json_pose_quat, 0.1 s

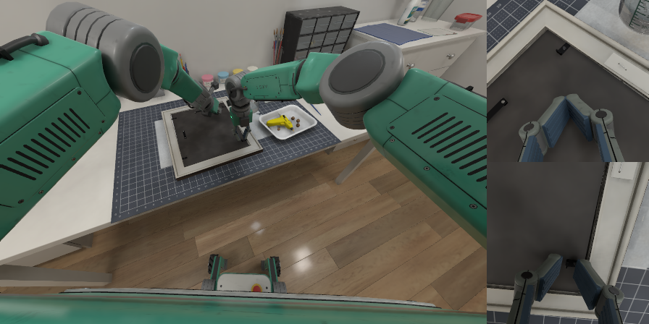R 614 26 802, 0 -1 -100, 34 -94 1, 16. L 775 150 805, 62 -14 -77, -23 -97 0, 0. Base. Camera 120 4 1278, 60 2 -80, 3 -100 0
{"right": {"position": [0.614, 0.026, 0.802], "rotation": [0.005, 0.985, 0.174, -0.001], "gripper": 0.016}, "left": {"position": [0.775, 0.150, 0.805], "rotation": [0.038, 0.934, -0.107, 0.339], "gripper": 0.000}, "base": [0.000, 0.000, 0.000]}

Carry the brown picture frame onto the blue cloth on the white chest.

{"right": {"position": [0.614, 0.026, 0.829], "rotation": [0.004, 0.985, 0.174, -0.001]}, "left": {"position": [0.775, 0.149, 0.831], "rotation": [0.037, 0.934, -0.107, 0.339]}}
